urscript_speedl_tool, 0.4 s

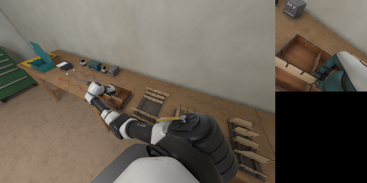R -237 602 537, -3 100 9, 50 -6 86, 0, tips 15 39 124, 24 53 126, 6 54 125, -10 43 56, -22 42 51. Base. Head -42 46. Camera 704, 0 73 69, 100 0 0

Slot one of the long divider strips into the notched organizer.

speedl(in_tool([-0.004, 0.000, 0.036, 0.00, 0.00, 0.00]), a=5)
rq_move(255)
set_thumb([0.000, 0.000, 0.000])
set_index([0.000, 0.000, 0.000])
set_middle([0.000, 0.000, 0.000])
set_ring([0.000, 0.000, 0.000])
set_little([0.000, 0.000, 0.000])
set_base([0.000, 0.000, 0.000])
set_head([0.00, 0.00])
